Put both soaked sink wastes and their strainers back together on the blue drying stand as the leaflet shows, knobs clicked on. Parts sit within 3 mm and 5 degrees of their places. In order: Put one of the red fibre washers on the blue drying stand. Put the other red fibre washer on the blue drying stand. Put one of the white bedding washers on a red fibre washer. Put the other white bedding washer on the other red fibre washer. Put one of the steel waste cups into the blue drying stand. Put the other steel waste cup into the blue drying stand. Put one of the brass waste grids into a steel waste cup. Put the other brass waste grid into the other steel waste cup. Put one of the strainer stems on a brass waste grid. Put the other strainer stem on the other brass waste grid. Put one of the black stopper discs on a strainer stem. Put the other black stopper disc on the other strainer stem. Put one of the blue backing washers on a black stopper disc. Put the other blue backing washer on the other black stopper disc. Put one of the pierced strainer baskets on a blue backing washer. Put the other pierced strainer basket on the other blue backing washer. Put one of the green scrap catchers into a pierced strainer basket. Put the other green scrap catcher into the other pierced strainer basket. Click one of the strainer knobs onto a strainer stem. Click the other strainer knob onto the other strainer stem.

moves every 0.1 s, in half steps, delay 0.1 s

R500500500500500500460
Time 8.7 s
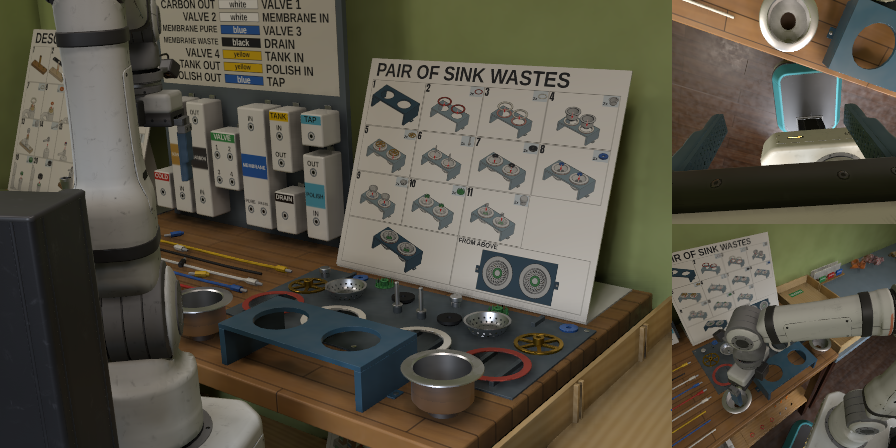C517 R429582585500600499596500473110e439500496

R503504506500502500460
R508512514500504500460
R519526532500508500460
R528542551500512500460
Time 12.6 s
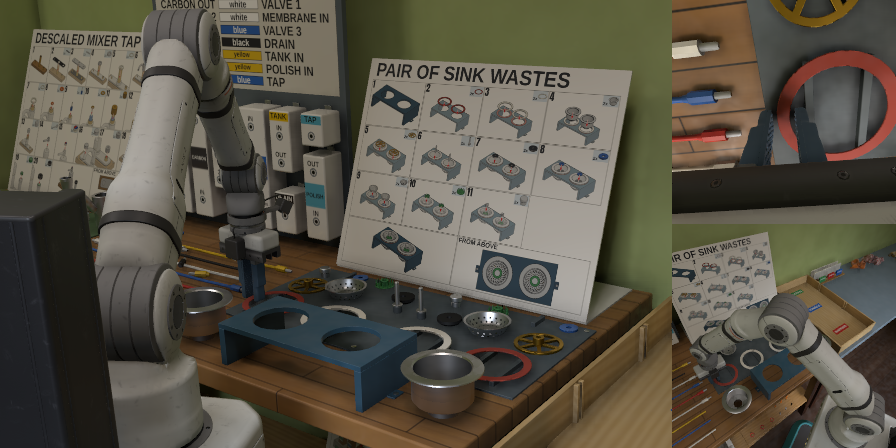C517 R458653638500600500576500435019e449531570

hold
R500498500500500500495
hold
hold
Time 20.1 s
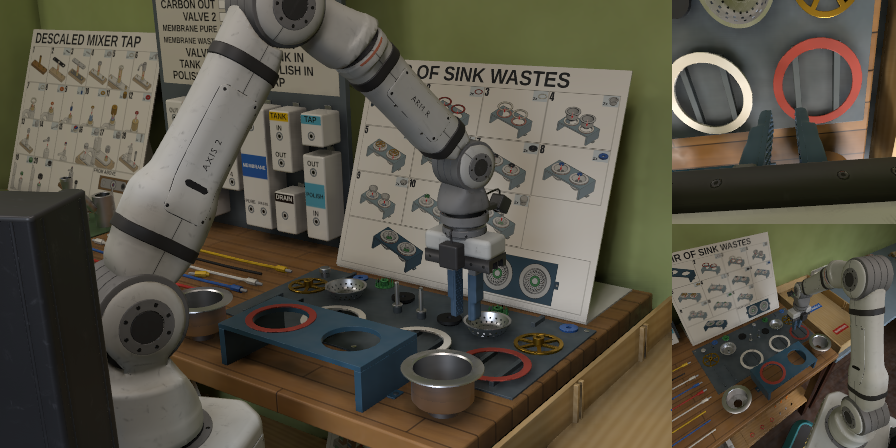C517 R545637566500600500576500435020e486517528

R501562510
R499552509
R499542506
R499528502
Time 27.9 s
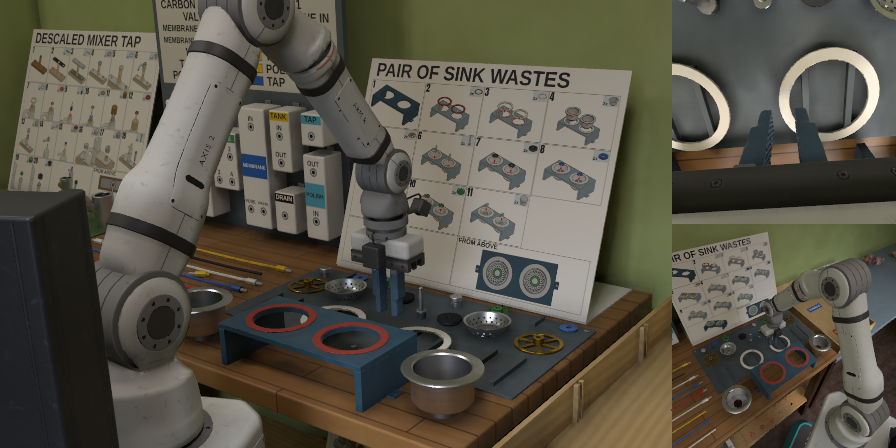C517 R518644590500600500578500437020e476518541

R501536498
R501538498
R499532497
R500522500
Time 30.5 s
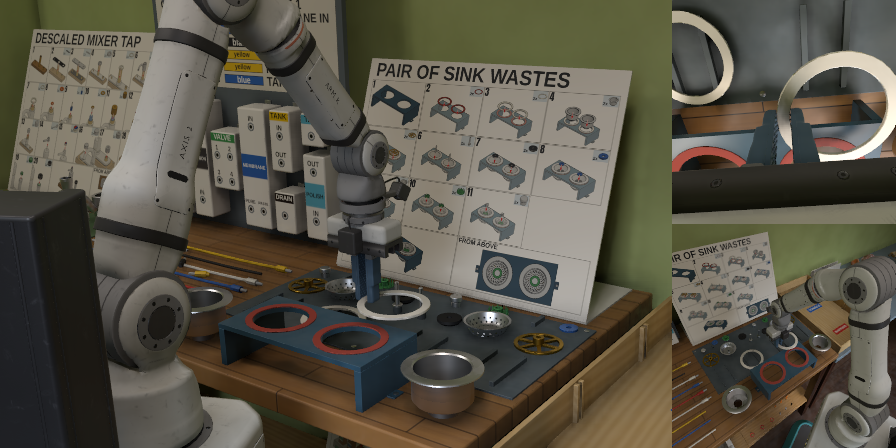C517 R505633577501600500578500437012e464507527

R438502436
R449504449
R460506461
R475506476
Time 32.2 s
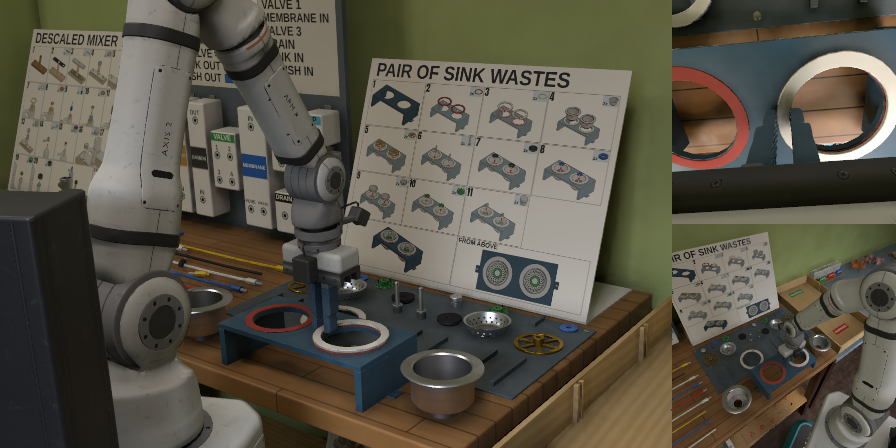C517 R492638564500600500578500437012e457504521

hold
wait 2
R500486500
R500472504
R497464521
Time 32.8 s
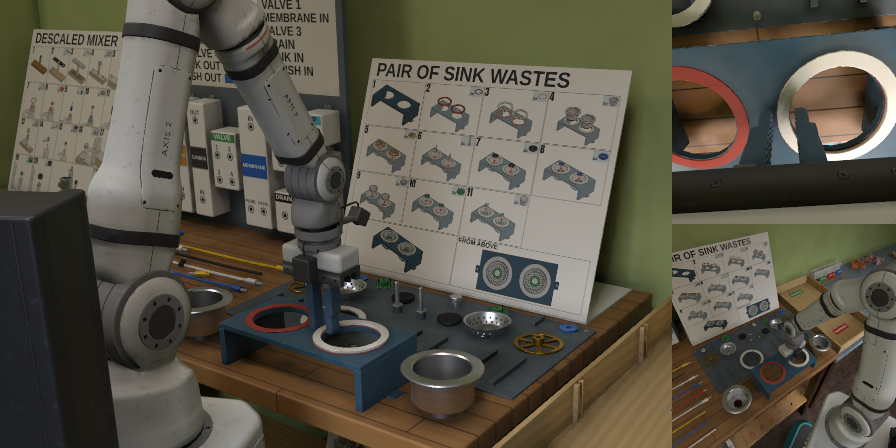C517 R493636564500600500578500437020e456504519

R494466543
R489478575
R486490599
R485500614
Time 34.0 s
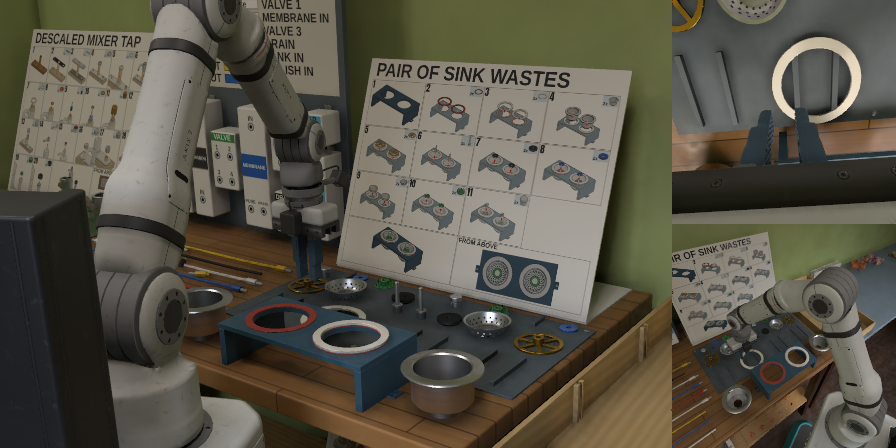C517 R485637615500600499578499437020e459516550

R500528504
hold
hold
hold
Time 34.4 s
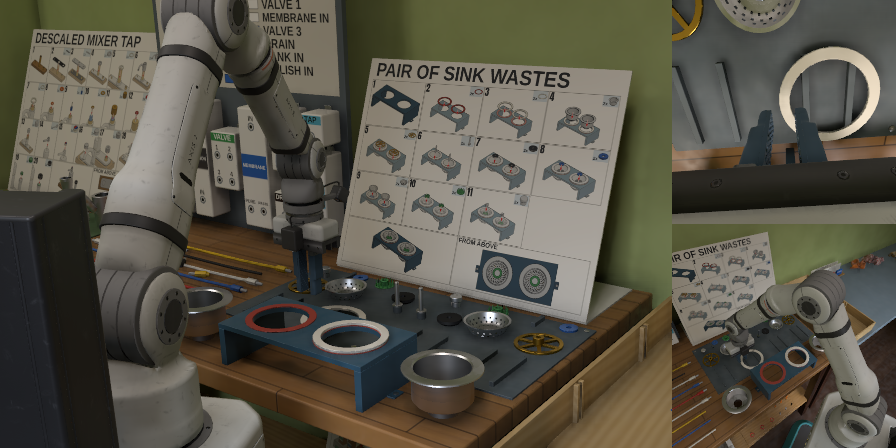C517 R485643616500600500578500437020e461520554

hold
R500508500
R501516498
R501528498
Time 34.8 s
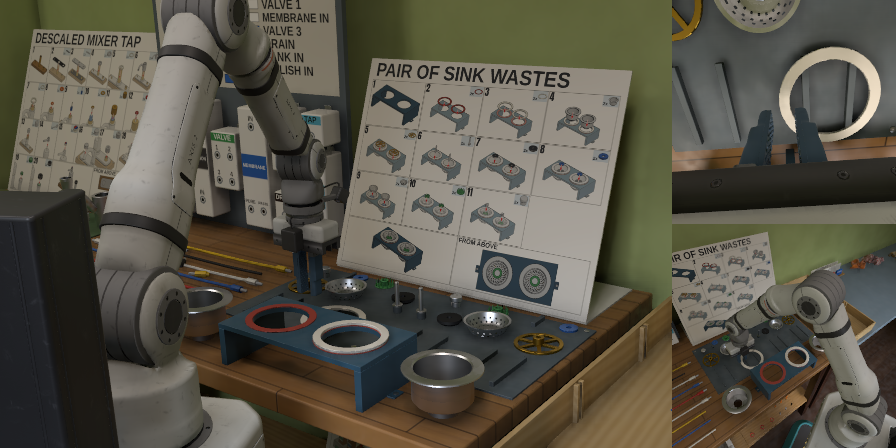C517 R485644616500600500578500437020e461520554

R501534498
R500536500
R500530500
R500522500
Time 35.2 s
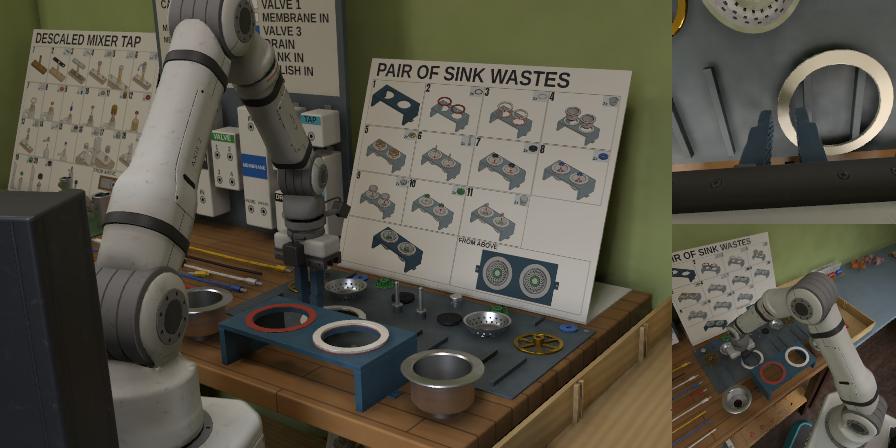C517 R485652616500600500578500437020e462523558

R500512500
R501506498
hold
hold
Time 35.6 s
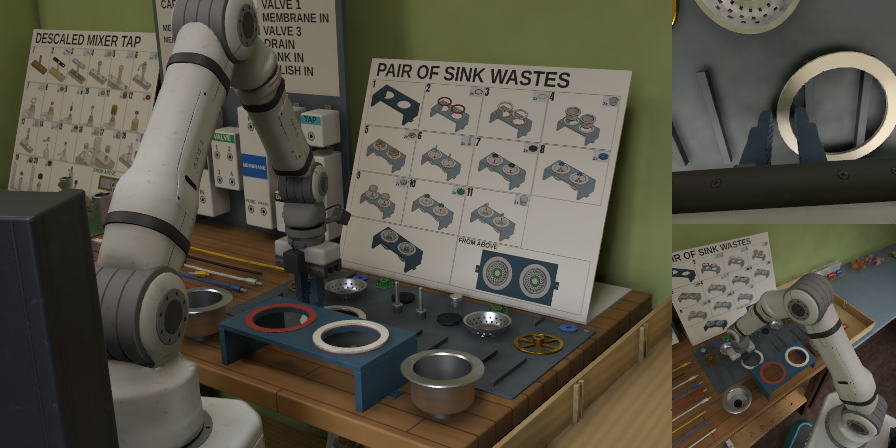C517 R485653616500600500578500437020e463524559

R500500500500500500494
hold
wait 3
R500500500500500500494
R500500500500500500495
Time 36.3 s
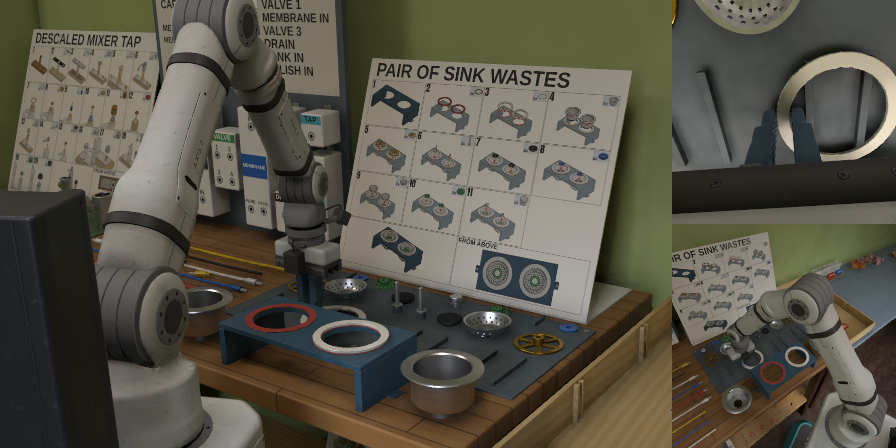C517 R485653616500600500578500437013e463524559

hold
hold
R500500500500500500496
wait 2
R500488500
R500474500
R501448498
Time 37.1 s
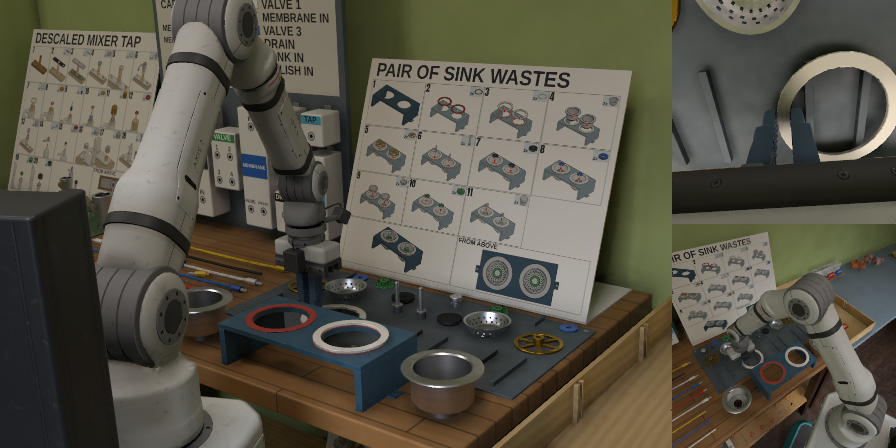C517 R485652616500600500578500437012e463524559

R499430497
R497422494
R491432488
R478454466
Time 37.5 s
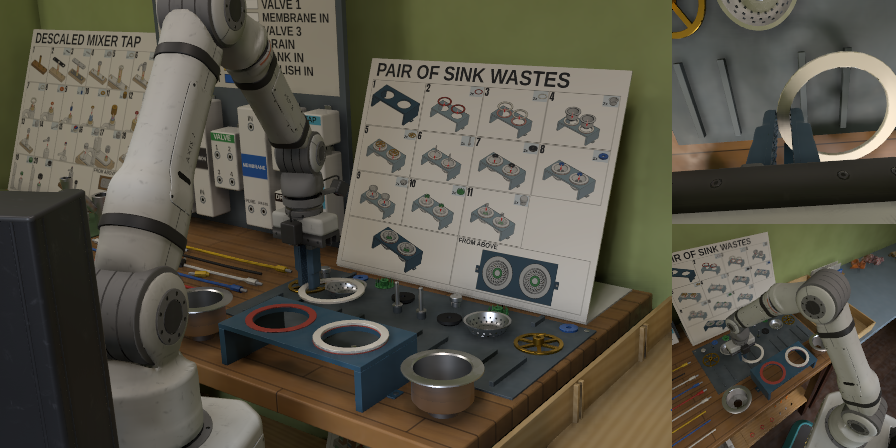C517 R484637615500600500578500437012e459516550

R463476444
R449490424
R444496417
R446500418
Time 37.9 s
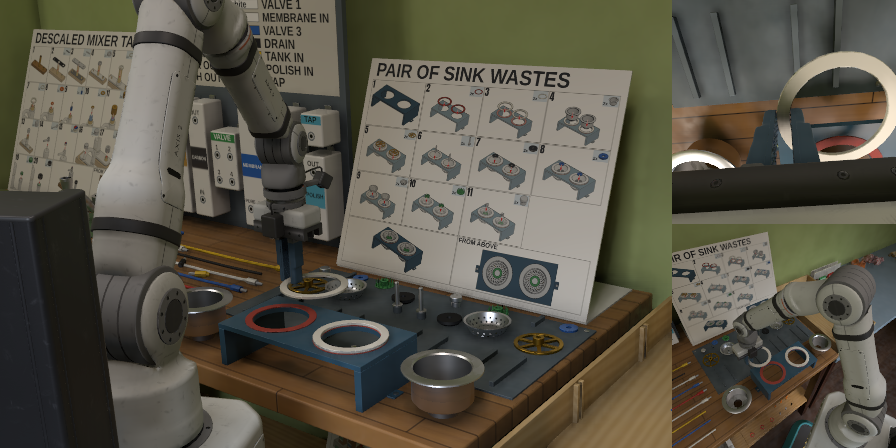C517 R475634601500600500578500437012e453509538

R453502426
R461504440
R470504452
R479506469
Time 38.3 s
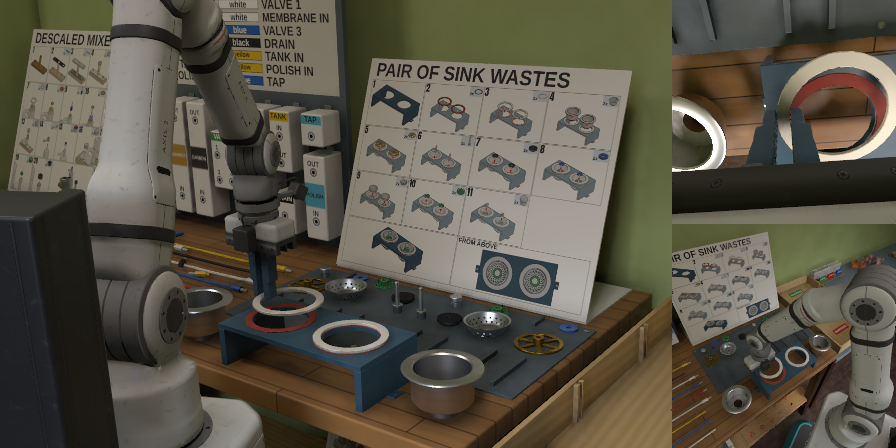C517 R467634588500600500578500437012e449505530

R489508482
hold
R499502497
hold
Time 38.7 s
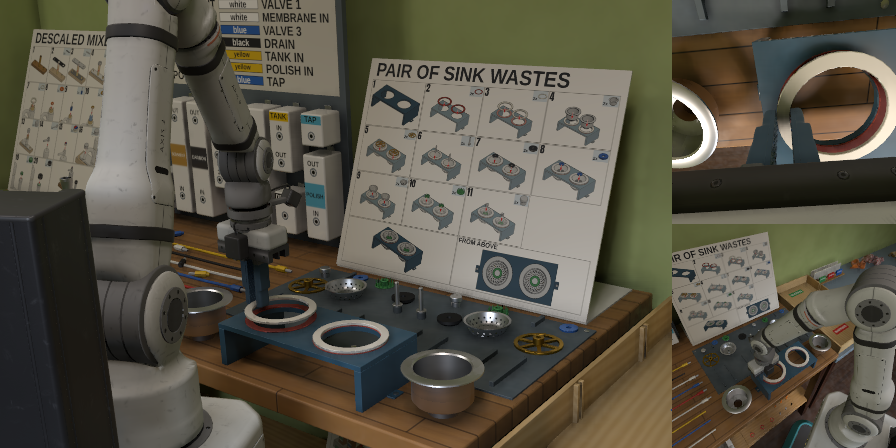C517 R466635586500600500578500437012e448505529

hold
R499506502
R500512500
R500512500
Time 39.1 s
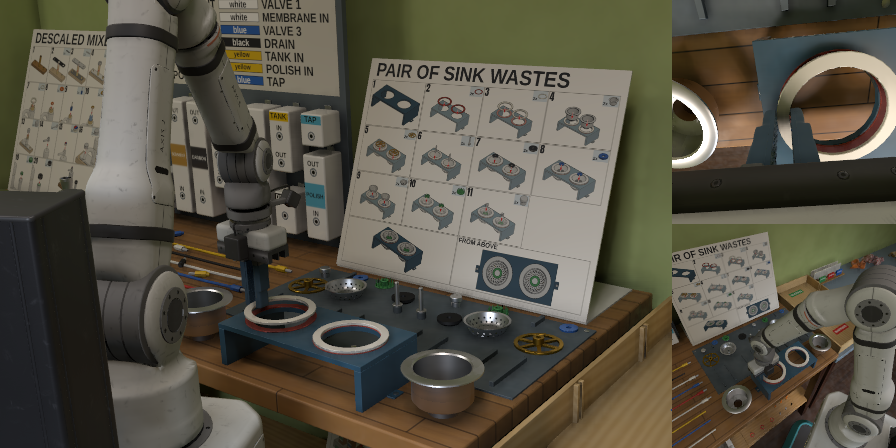C517 R465637586500600500578500437012e448505530

R502510501
hold
R500502500500500500510
R500500500500500500508
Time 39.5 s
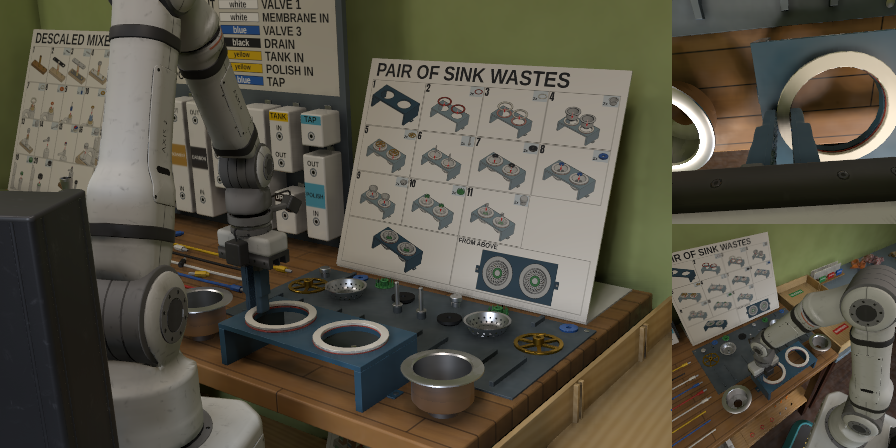C517 R466638586500600500578500437014e449506531

hold
hold
hold
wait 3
R498486499
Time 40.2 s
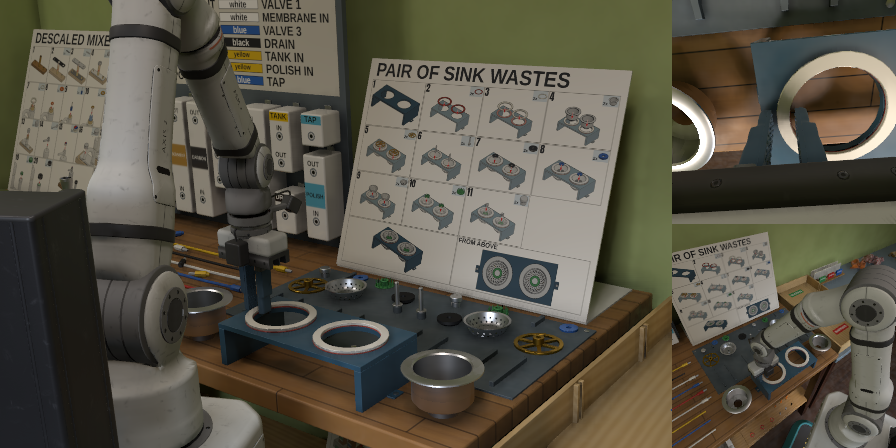C517 R466638586500600500578500437020e449506531

R497474501
R485462510
R469462521500500500508
R445474542
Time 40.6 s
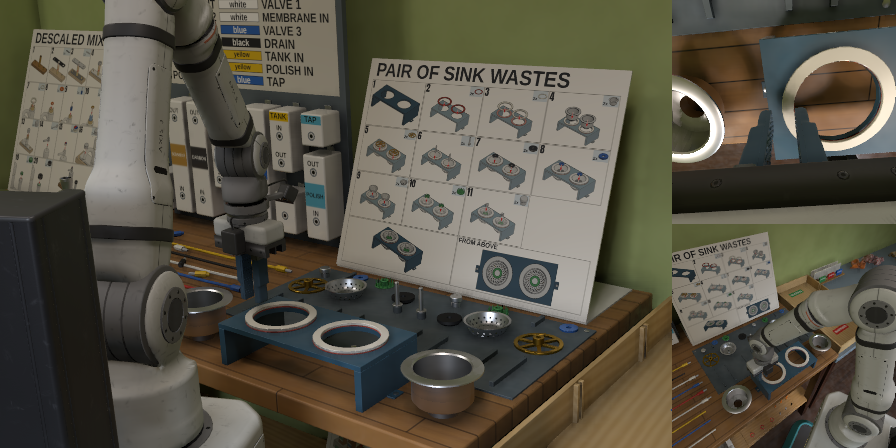C517 R464632587500600500578500437020e447505528

R426488556
R412498564
R408498567
R413498562
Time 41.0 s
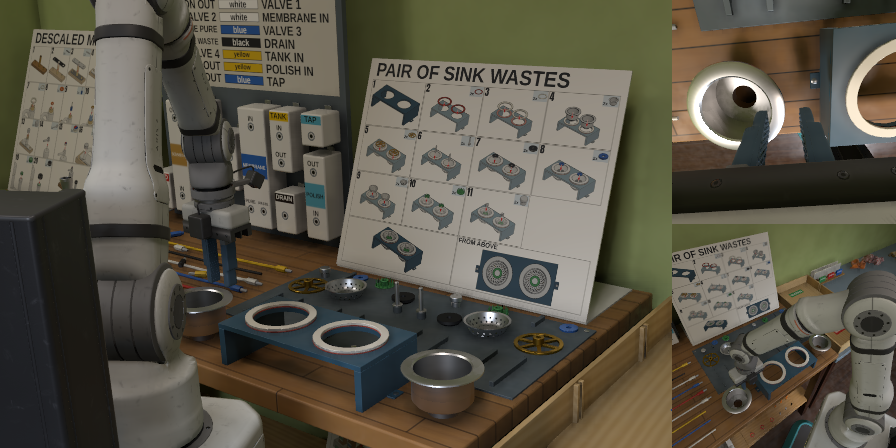C517 R446630600501600500578499437028e441506533

R422500559
R436504546
R449506535
R466506522
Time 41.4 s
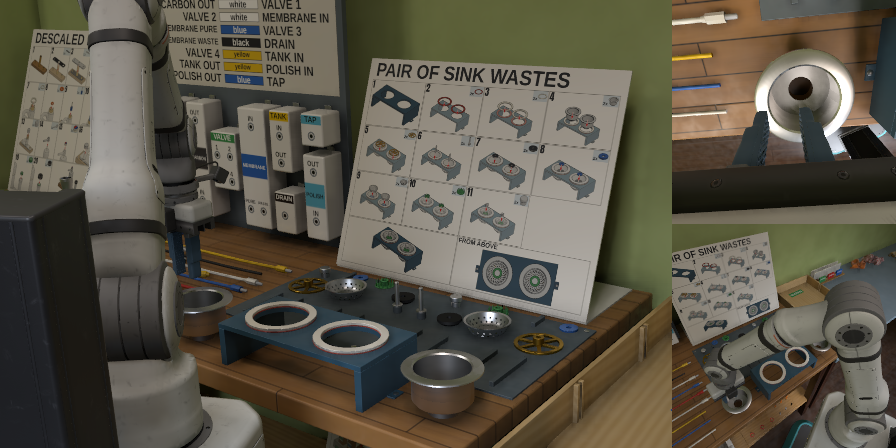C517 R432630610501600499578499437028e436509541

R482508515
R492506507
hold
hold
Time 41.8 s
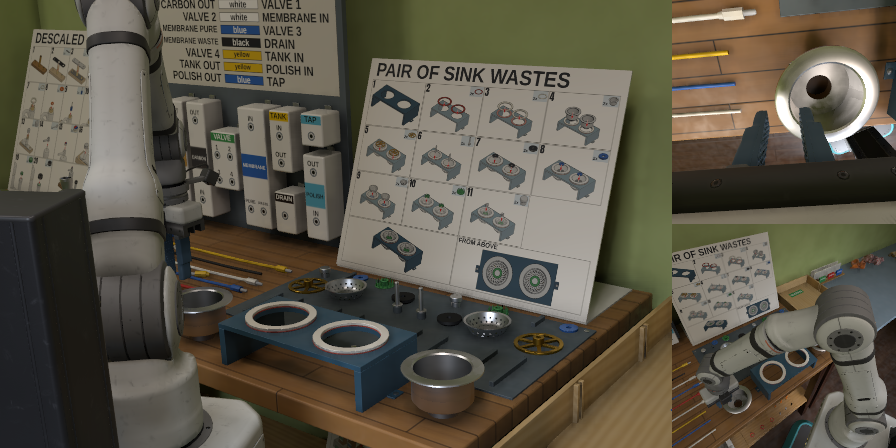C517 R430632612500600500578499437028e435510543

hold
hold
R500510500
R500522500
R502536501
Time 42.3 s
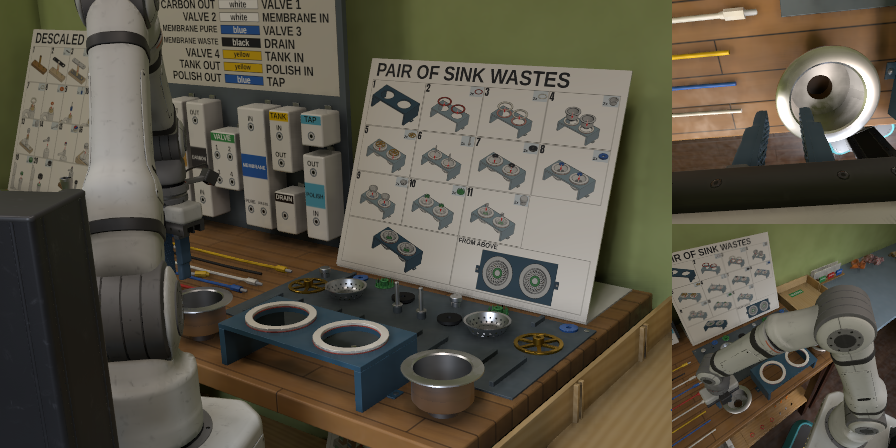C517 R430633612500600500578500437028e435511544

R502540501
R500534500
R498522499
R498510499
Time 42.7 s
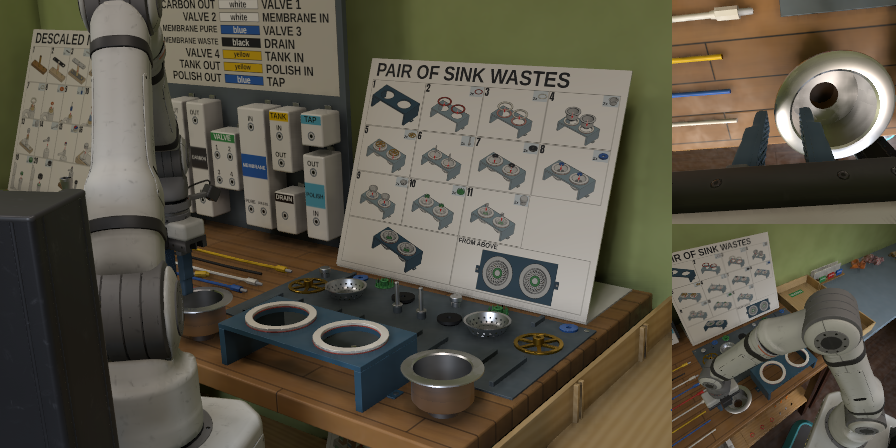C517 R430640612500600500578500437028e435514549

R500504500
hold
R500500500502500501472
hold
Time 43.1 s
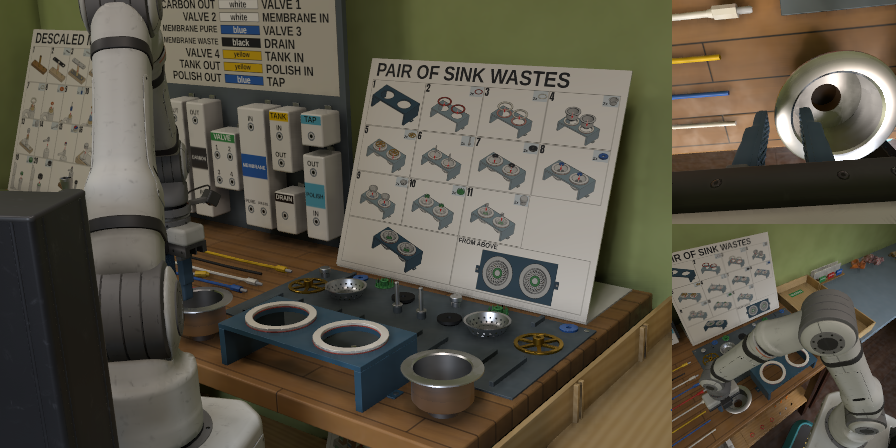C517 R430641612500600500578500437028e435514549

R501498498
hold
hold
hold
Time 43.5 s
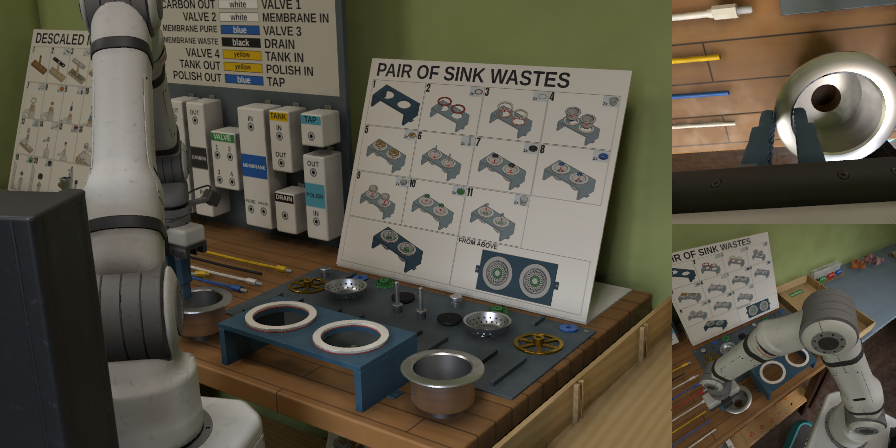C517 R430641612500600500578501437018e435514549

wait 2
R500486500
R500468500
R504440498
R510418492
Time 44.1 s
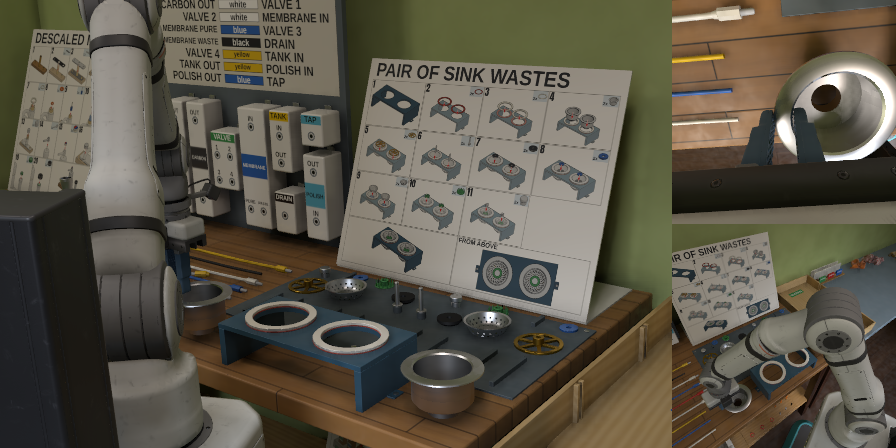C517 R430635612500600501578501437018e435511545

R528412479
R548422465
R570448448498500499500
R585470438
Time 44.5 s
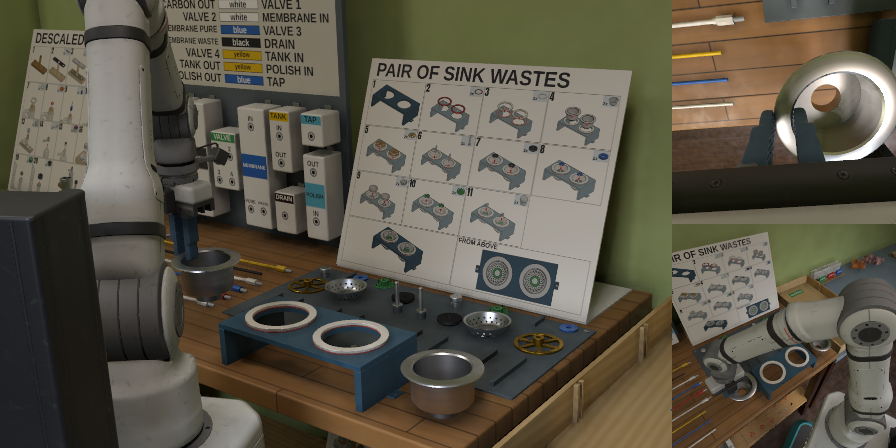C517 R439620606500600501578501437018e439505530

R593488432
R593496432
R586502437
R574504444
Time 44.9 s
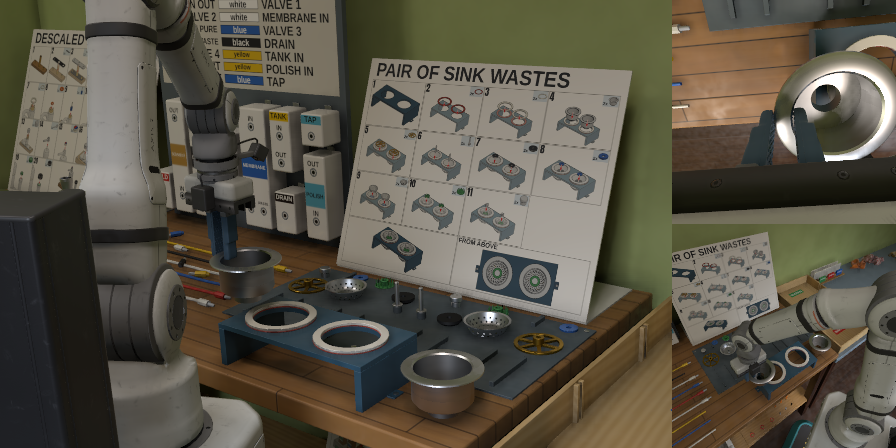C517 R455618594499600501578501437018e442503522

R556516459
R538526474
R520530486
R507522495
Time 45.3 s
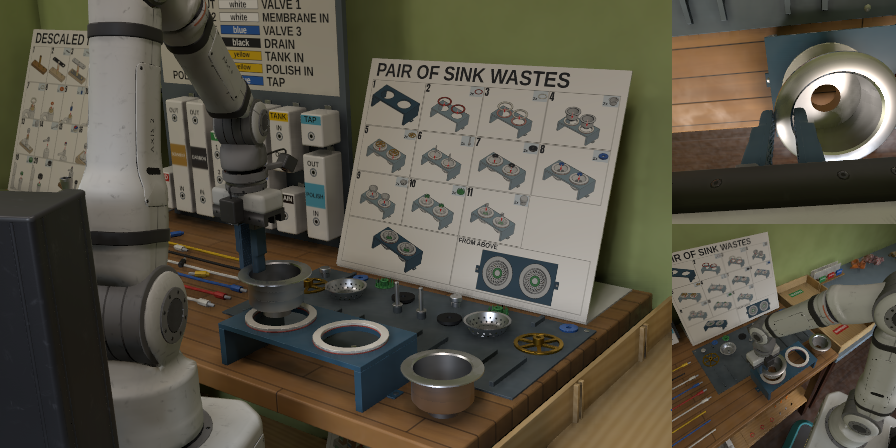C517 R465622586499600500578501437018e445502518

R501512498
hold
hold
hold
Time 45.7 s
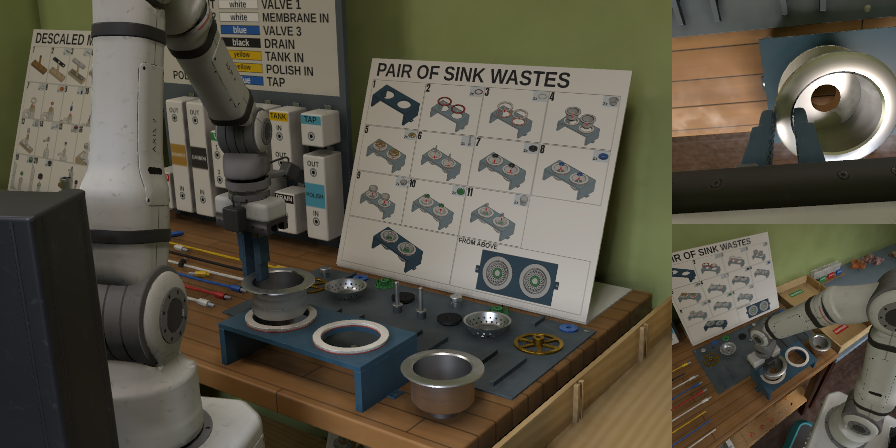C517 R466624586500600500578500437018e446503520

hold
R500502500
R501506498
R501508498
R500510500
R500510500
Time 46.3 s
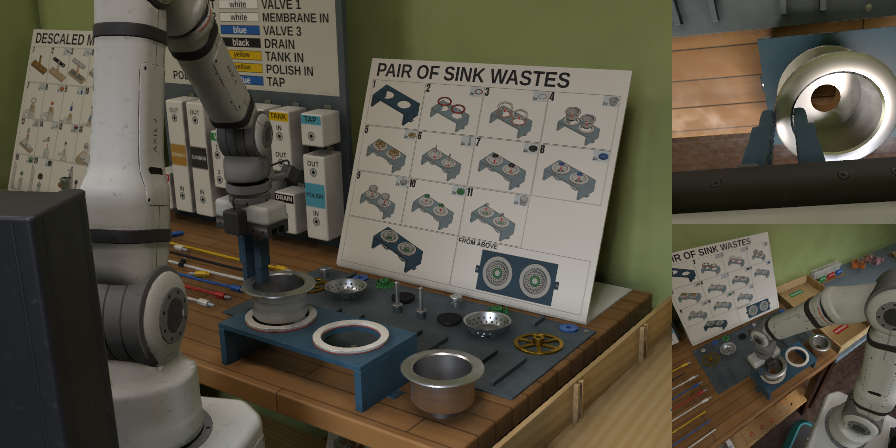C517 R466626586500600500578500437018e446503521

R500510500
R500510500
R500510500
R500510500
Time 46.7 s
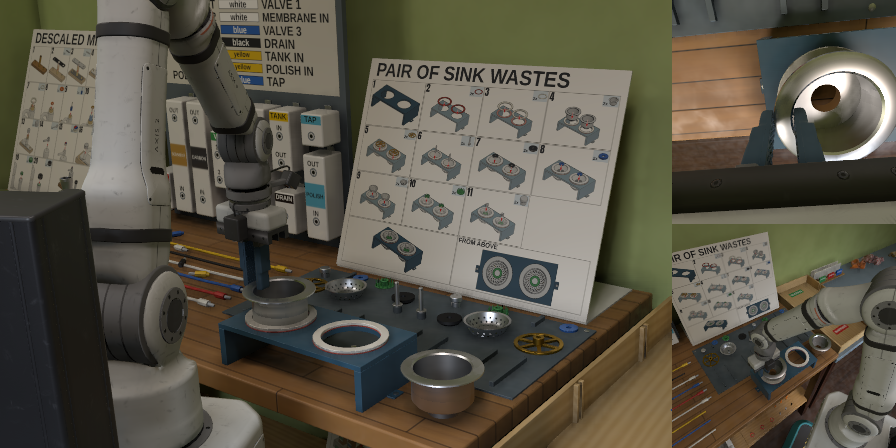C517 R466629586500600500578500437018e447503523

R500510500
R500510500
R498510499
R499510497
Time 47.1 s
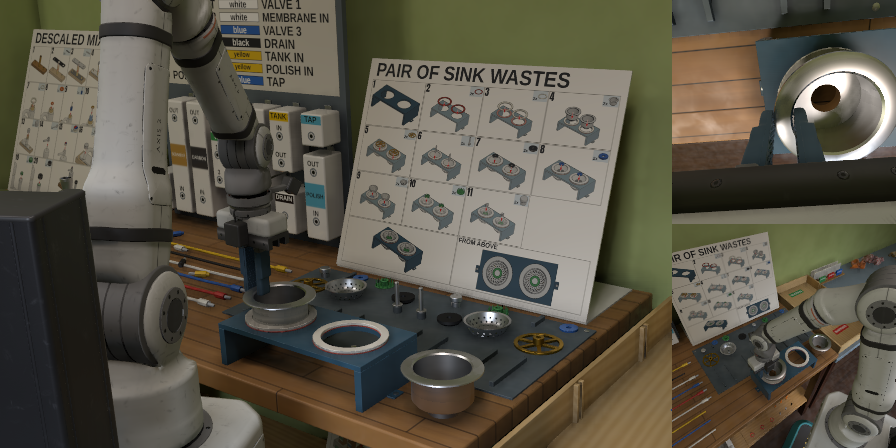C517 R466631586500600500578500437018e447504525

R501510498
R502510501
R500510500
R498510499
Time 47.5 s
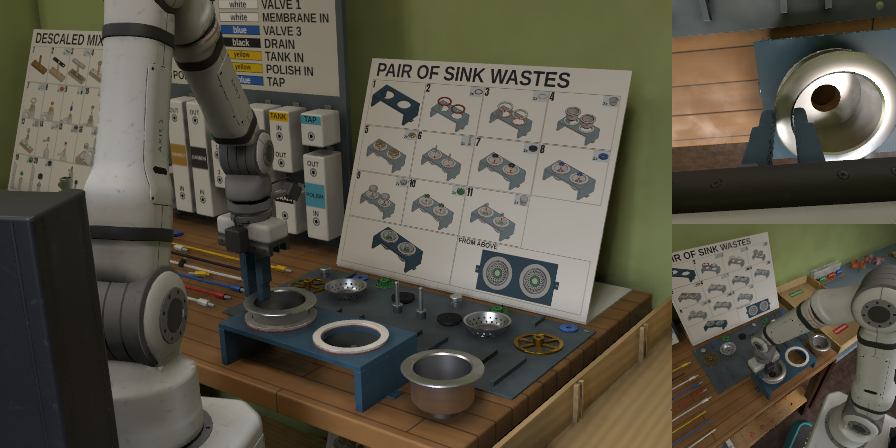C517 R466633586500600500578500437018e448504527

R500510500
R500508500
R500508500
R501510498
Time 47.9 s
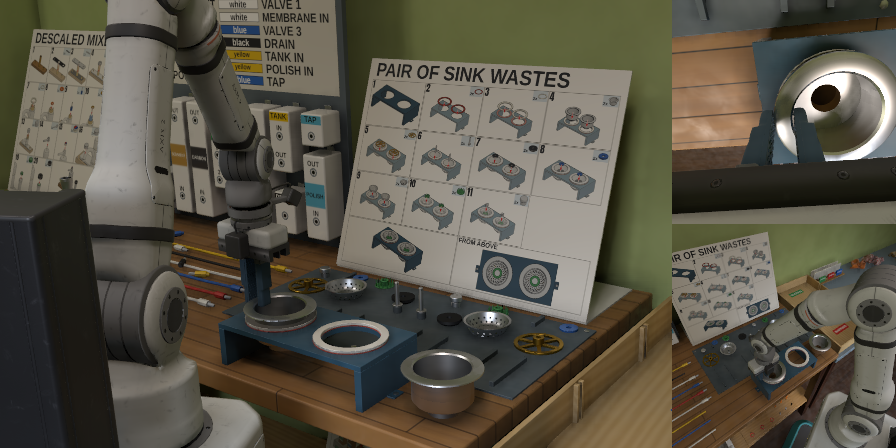C517 R466635586500600500578500437018e448505529

R500510500
R500510500
R500508500
R500506500
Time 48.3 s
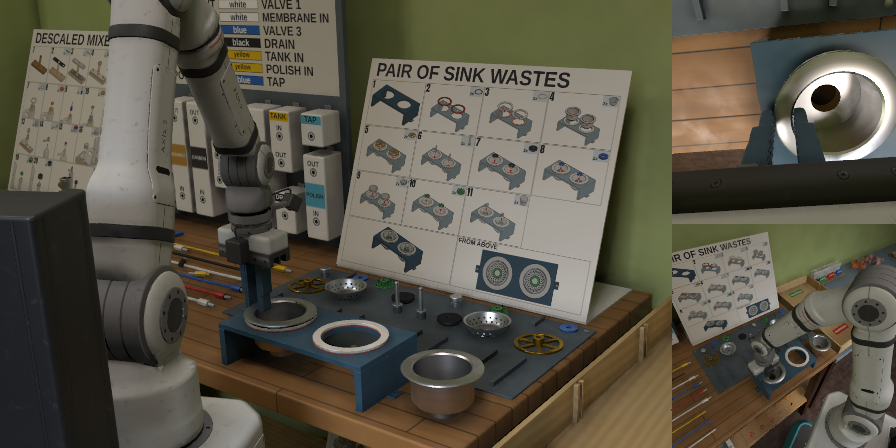C517 R466637586500600500578500437018e449506530

R500502500500500500510
hold
hold
hold
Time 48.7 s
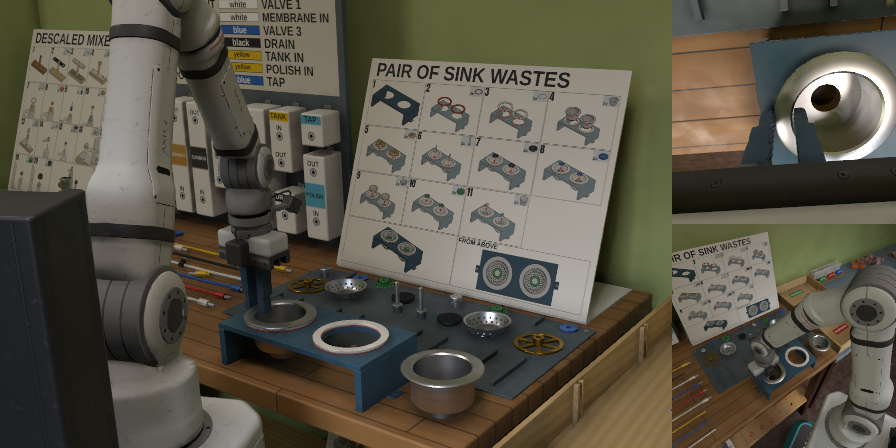C517 R466638586500600500578500437023e449506531

hold
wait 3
R500488500
R502474497
R511460490
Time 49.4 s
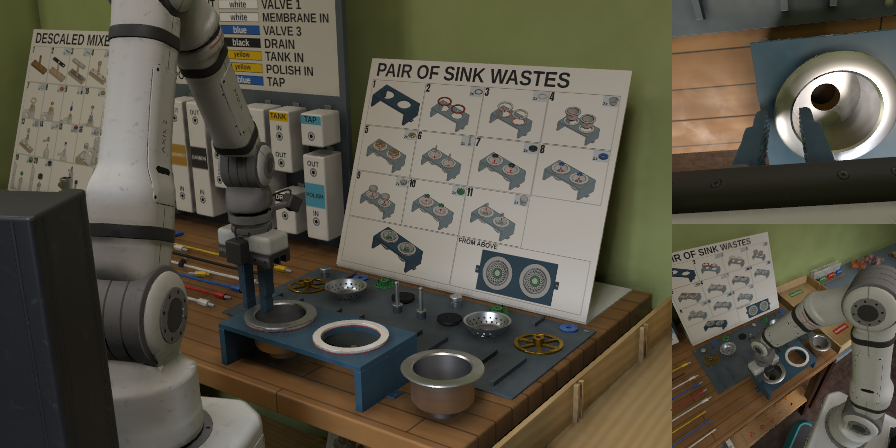C517 R466636586500600500578500437028e448505529

R524456479
R545462462
R567476442
R580484431498500499500
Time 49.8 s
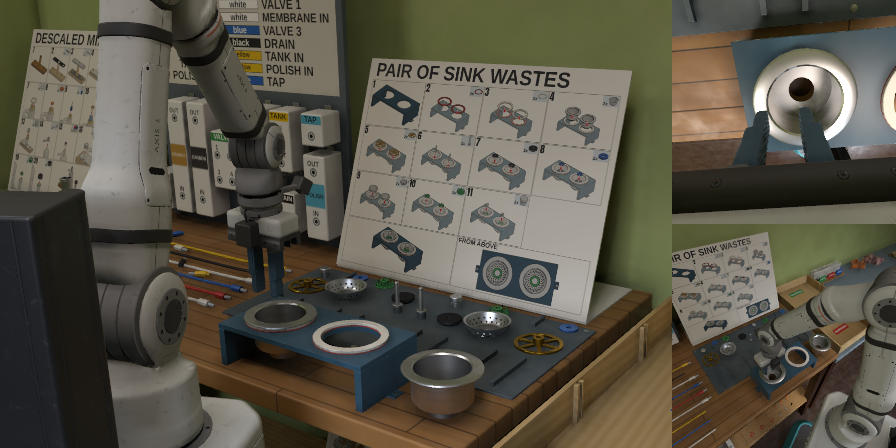C517 R474628579499600501578501437028e448502519

R583486426
R585484427
R584484424
R586486425
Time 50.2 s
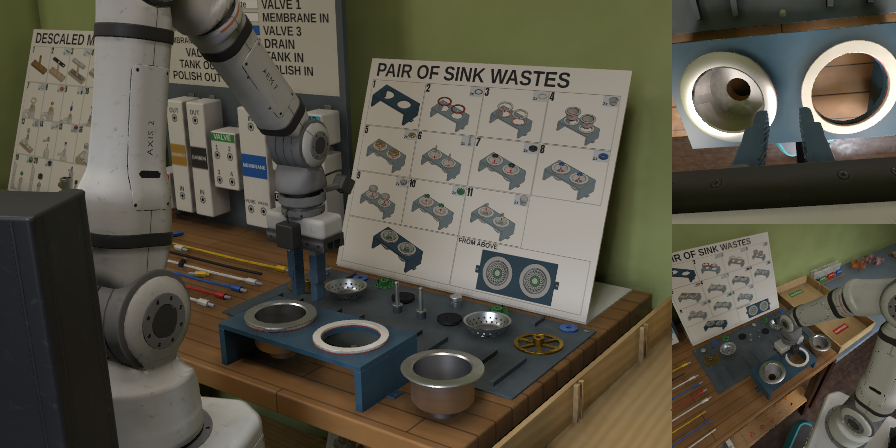C517 R491625564499600501578501437028e450501512

R583486426
R585486427
R585484427
R580486431
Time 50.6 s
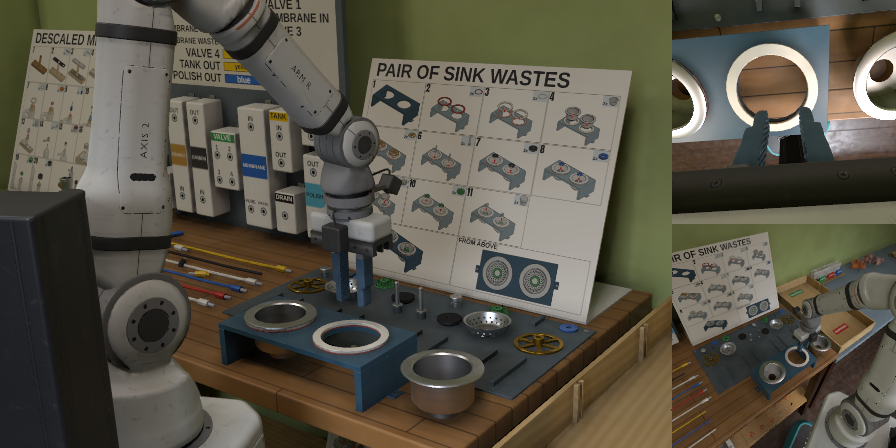C517 R508622549499600501578501437028e452501508

R571490437
R558494448
R545500459
R531504474
